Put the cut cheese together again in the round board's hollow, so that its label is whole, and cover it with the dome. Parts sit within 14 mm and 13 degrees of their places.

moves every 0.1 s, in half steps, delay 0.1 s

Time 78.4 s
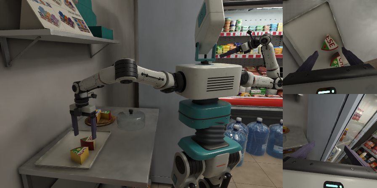C514 R653505577442536573572481567128e719551528 L421608451500600500593500464104e481516413

hold
L500520500500500500496
L500540500
L500548500
L500548500
L500542500502500501496
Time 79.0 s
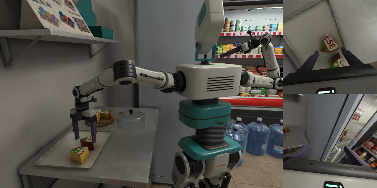C514 R653505577442536573572481567128e719551528 L421614451500600500593500464100e479518414

L500534500
L500520500
hold
hold
L500500500500500500496
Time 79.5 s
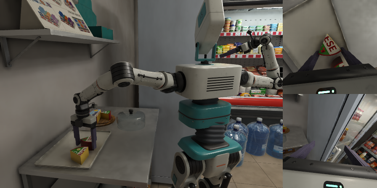C514 R653505577442536573572481567128e719551528 L421622451500600500593500464096e477520415

L500500500
L500500500500500500496
hold
L500500500500500500496
hold
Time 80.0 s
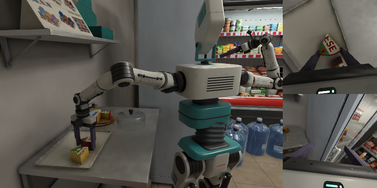C514 R653505577442536573572481567128e719551528 L421622451500600500593500464088e477520415

hold
hold
L500470500
L500440500e517488487
L500412506500496500500e522482486
L501402515500490500500e517478493
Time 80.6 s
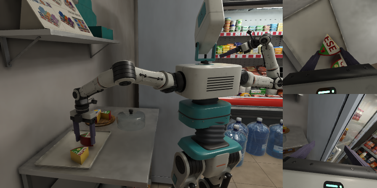C514 R653505577442536573572481567128e719551528 L421616451500600500593500464087e479518413

L502424530501478498500
L501456545501468498500
L501482553500462500500
L501496553500462500500
L503500552500462500500
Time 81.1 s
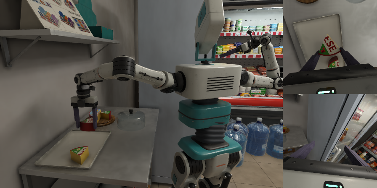C514 R653505577442536573572481566128e719551528 L422599462500600500599500490087e479514415

L503500552502462501500
L502500554502462501500
L501500553502460501500
L501500551502460501500
L501500551502462501500e475516523
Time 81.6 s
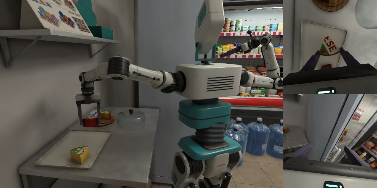C514 R653505577442536573572481567128e719551528 L422600476500600500596500527087e473514422

L501500551500462500500
L501500553500462500500
L503502552500462500500
L503500552502462501500
L501500551502462501500
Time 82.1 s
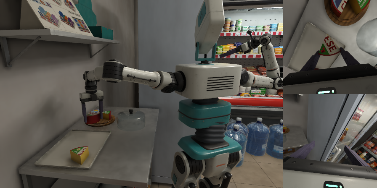C514 R653505577442536573572481567128e719551528 L423600489500600500583500556087e466519429

L501500551502460501500
L502500554502460501500
L501500551500462500500
L501500551500462500500
L502500554500462500500
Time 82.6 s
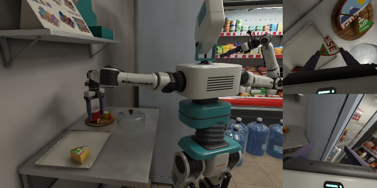C514 R653505577442536573572481567128e719551528 L423600505500600500554500584087e460526438

L501500553502462501500
L501500551502462501500
L503500552500462500500
L502500554500462500500
L501500553499460502500
